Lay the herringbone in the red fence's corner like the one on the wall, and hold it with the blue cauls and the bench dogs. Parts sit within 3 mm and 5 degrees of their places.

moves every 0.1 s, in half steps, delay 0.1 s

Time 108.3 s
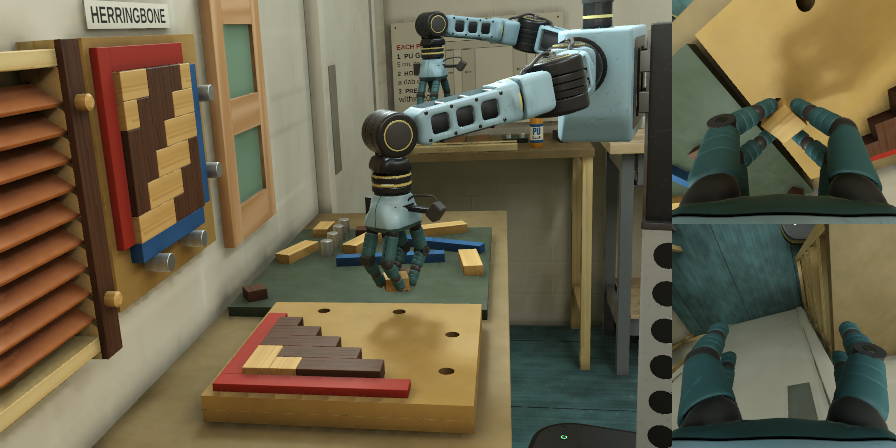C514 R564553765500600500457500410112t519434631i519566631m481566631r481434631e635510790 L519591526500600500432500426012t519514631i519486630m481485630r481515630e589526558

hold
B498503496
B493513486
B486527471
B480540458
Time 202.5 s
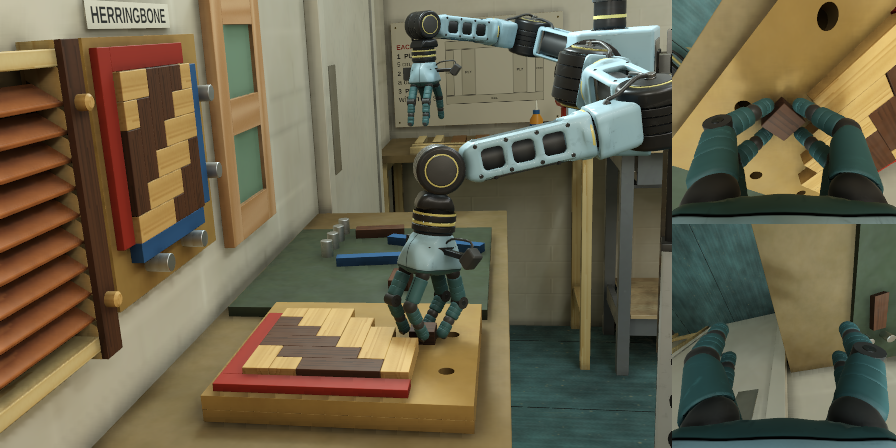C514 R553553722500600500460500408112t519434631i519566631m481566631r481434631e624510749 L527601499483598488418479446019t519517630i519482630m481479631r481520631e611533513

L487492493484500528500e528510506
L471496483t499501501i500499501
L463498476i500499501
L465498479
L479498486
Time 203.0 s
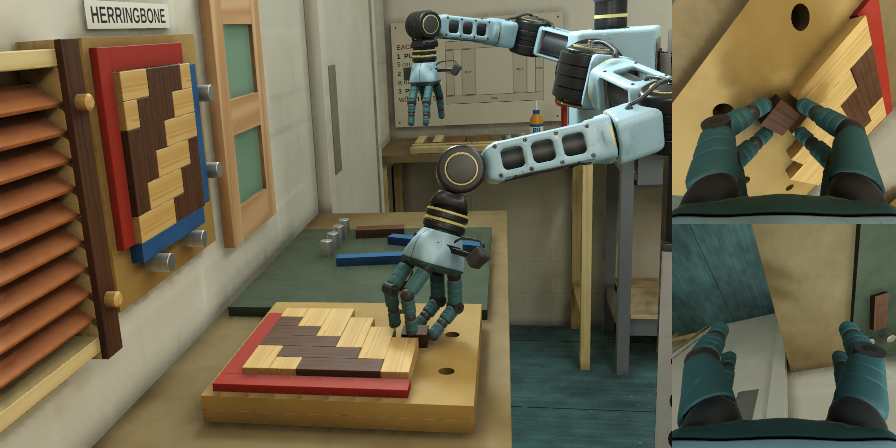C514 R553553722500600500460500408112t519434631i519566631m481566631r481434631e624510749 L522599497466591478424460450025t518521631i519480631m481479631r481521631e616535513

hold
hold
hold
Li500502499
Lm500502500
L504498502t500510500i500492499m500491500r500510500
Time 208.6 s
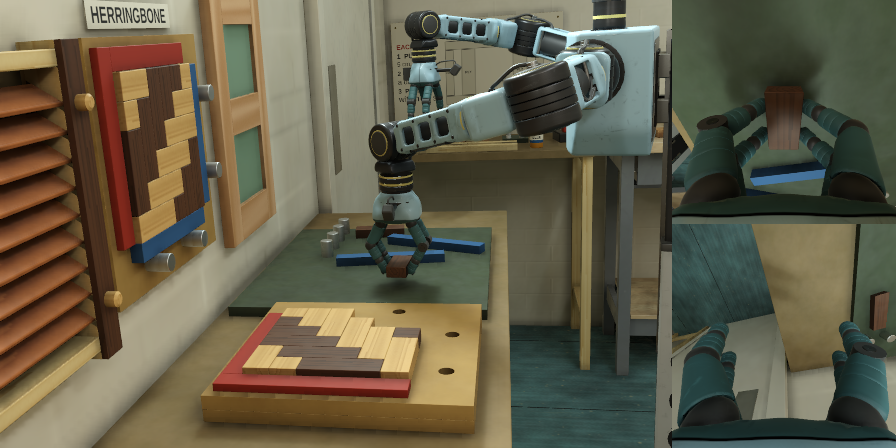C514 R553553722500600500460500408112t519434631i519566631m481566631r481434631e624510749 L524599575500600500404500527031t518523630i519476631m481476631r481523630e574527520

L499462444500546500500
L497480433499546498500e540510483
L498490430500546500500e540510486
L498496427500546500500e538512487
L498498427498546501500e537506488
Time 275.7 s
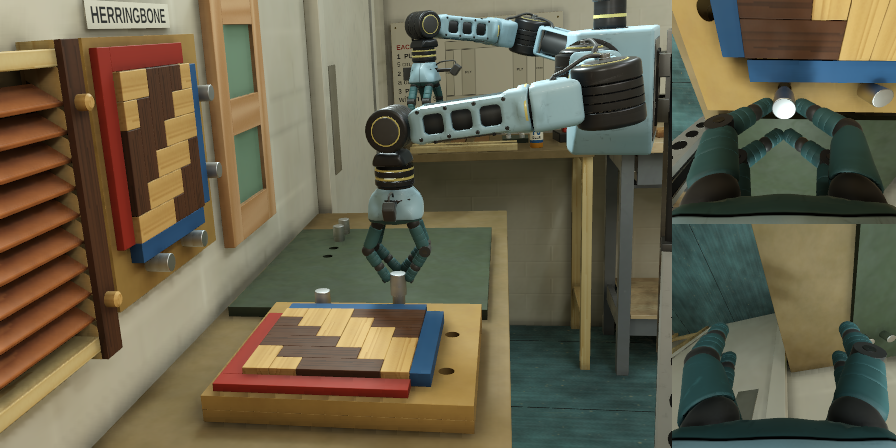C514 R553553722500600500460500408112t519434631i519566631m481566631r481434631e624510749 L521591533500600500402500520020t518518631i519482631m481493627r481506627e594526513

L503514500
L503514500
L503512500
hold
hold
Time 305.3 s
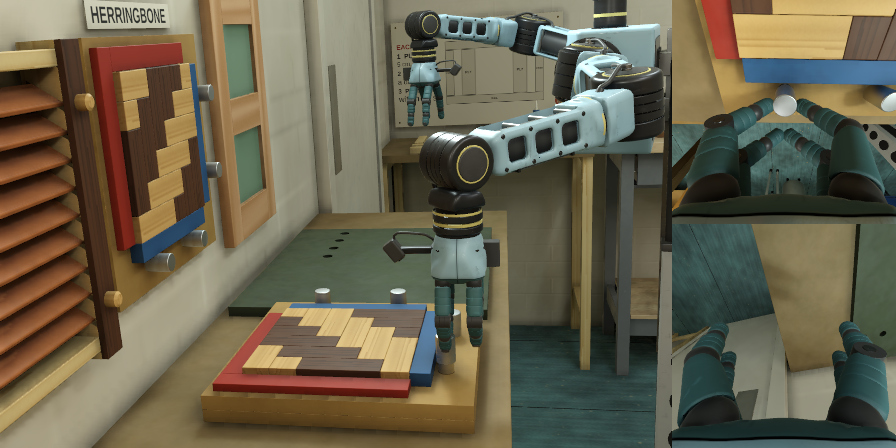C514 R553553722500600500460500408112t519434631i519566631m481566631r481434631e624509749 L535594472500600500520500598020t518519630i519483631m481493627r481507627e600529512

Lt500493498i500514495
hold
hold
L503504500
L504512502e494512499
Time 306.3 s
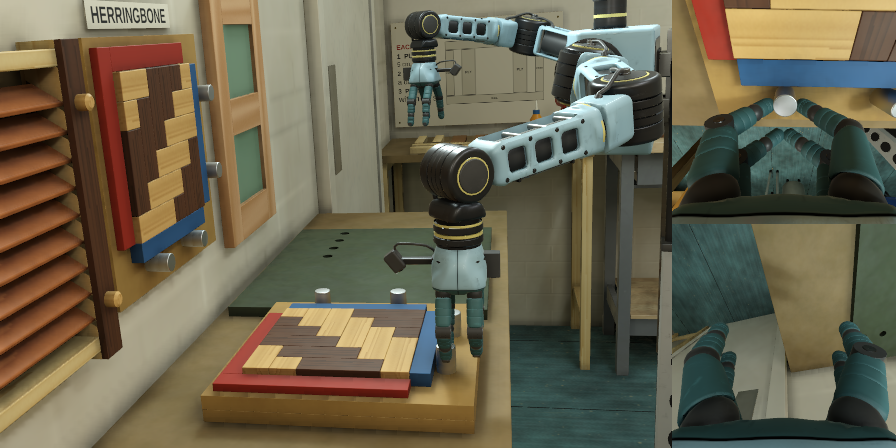C514 R553553722500600500460500408112t519434631i519566631m481566631r481434631e624510749 L535597472500600500520500598020t518519630i519483631m481493627r481507627e600531513

hold
Lt500494498i500511496
L503498500500498500500t500498500i500504499m500501500r500499500
Lt500501500i500499500m500499500r500501500
L504494502t500503500i500497500m500497500r500503500
L504470502t500505500i500495500m500495500r500505500
L504440502t500517500i500482500m500478503r500523503
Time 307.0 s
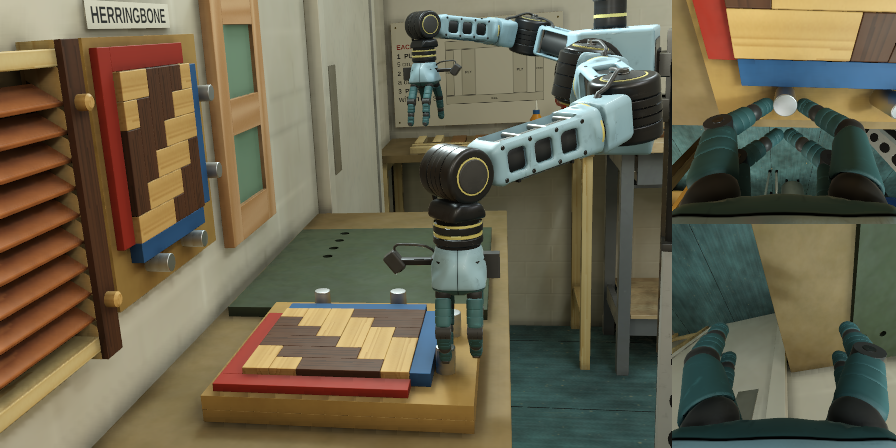C514 R553553722500600500460500408112t519434631i519566631m481566631r481434631e624510749 L535597472500600500519500598024t518521631i519481631m481492628r481508628e600531513

L506412508t500527500i500473500m500465503r500535503
L512398518t500521500i500476500m500468503r500532503e517486496
L524400537m500479501r500521501e537496498
L538410554m500489500e553496499
L549422568502500499500
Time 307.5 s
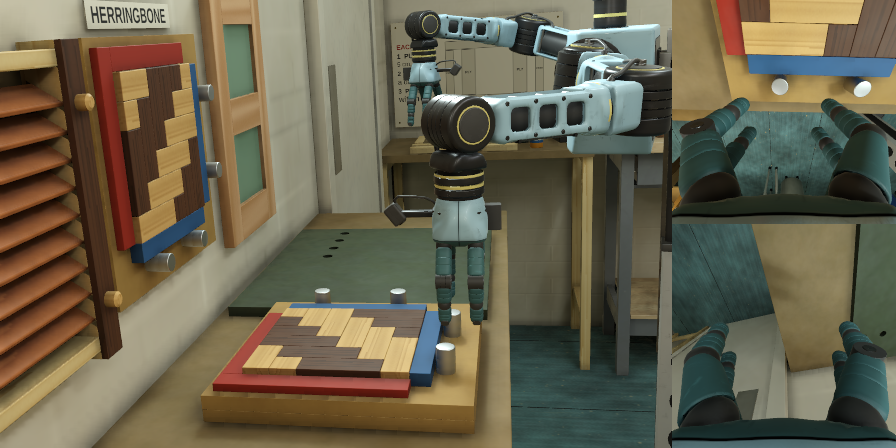C514 R553553722500600500460500408112t519434631i519566631m481566631r481434631e624509749 L537581475500600499519501598077t518547631i519455631m481457632r481543632e604528512

L553432573r500503499e567480503
L548442569e561474505
Re500500500 L540452560e549464507
L527468540e529472505
hold
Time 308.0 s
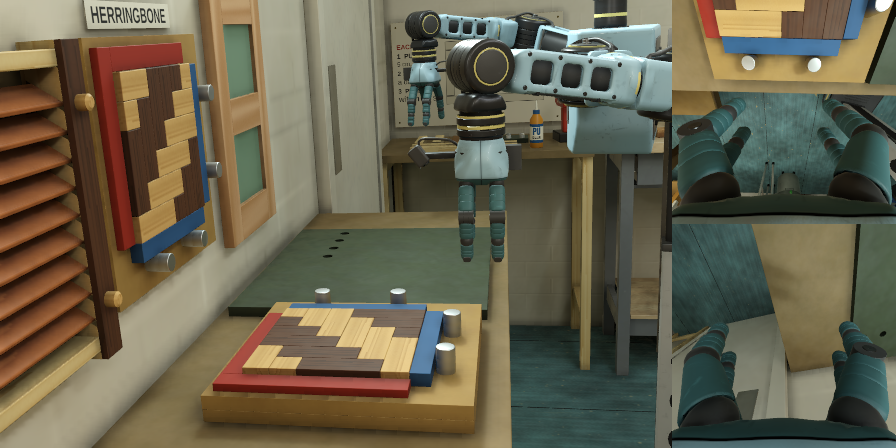C514 R553553722500600500460500408112t519434631i519566631m481566631r481434631e624509749 L546567489500600499519501598080t518548631i519452631m481452631r481548631e618525513

hold
hold
hold
L504498502
hold
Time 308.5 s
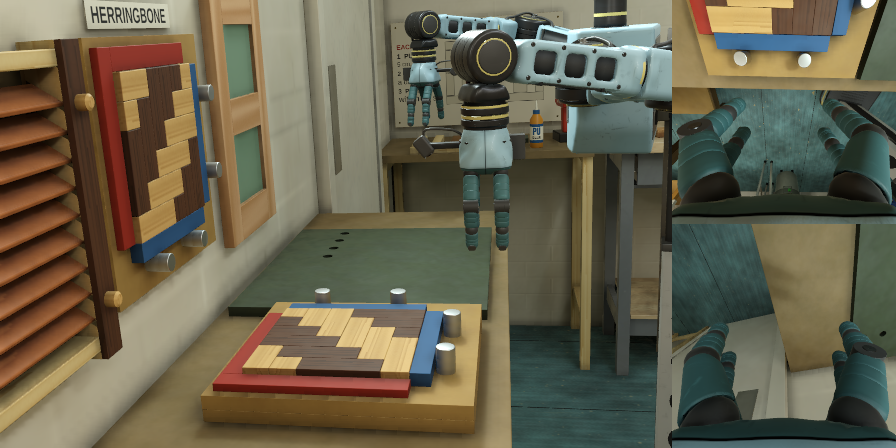C514 R553553722500600500460500408112t519434631i519566631m481566631r481434631e624509749 L548565491500600500519500598080t518548631i519452631m481452631r481548631e620523513

hold
hold
hold
hold
hold
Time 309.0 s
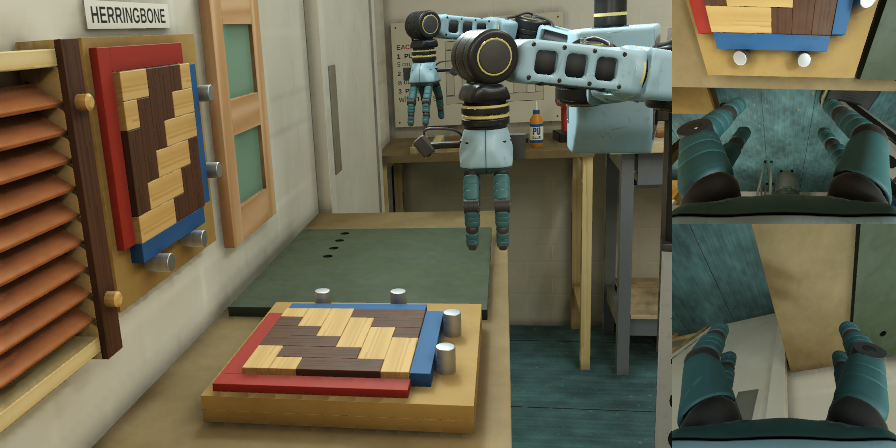C514 R553553722500600500460500408112t519434631i519566631m481566631r481434631e624509749 L548565491500600500519500598080t518548631i519452631m481452631r481548631e620523513

hold
hold
hold
hold
hold
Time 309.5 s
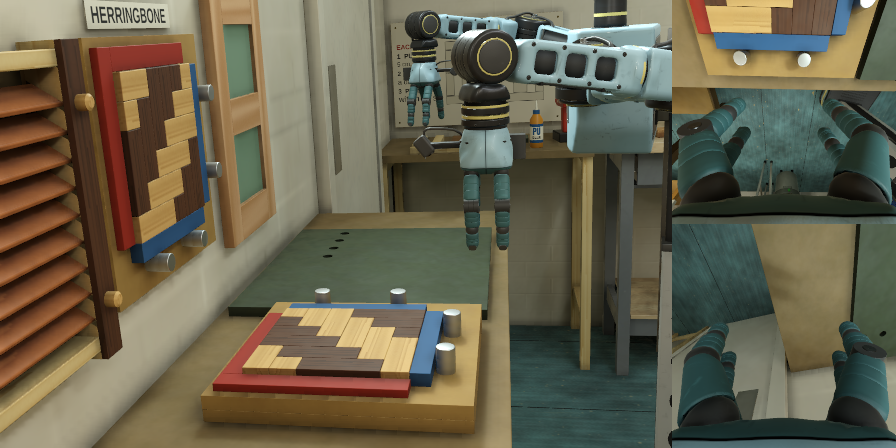C514 R553553722500600500460500408112t519434631i519566631m481566631r481434631e624509749 L548565491500600500519500598080t518548631i519452631m481452631r481548631e620523513

done
